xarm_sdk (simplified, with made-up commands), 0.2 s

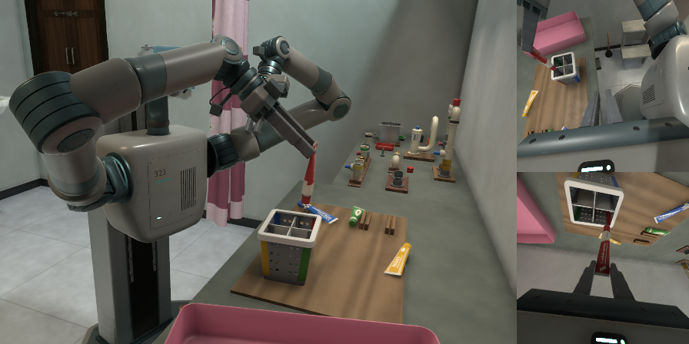R 555 9 286, 62 41 -67, -47 88 10, 34. L 302 126 271, 19 -57 -80, -95 -32 0, 14. Base. Camera 980 -692 486, -59 75 -30, 77 63 4
right.set_servo_cartesian([554.7, 9.5, 286.3, 171.4, 46.9, -158.3])
right.set_gripper_position(226)
left.set_servo_cartesian([301.6, 126.4, 270.6, 179.7, -37.2, -71.4])
left.set_gripper_position(96)
base.move(0.0, 0.0, 0.0)

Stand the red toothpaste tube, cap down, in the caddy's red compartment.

right.set_servo_cartesian([548.3, 0.1, 270.4, 179.0, 51.1, -147.3])
right.set_gripper_position(200)
left.set_servo_cartesian([301.7, 126.2, 270.6, 179.7, -37.2, -71.4])
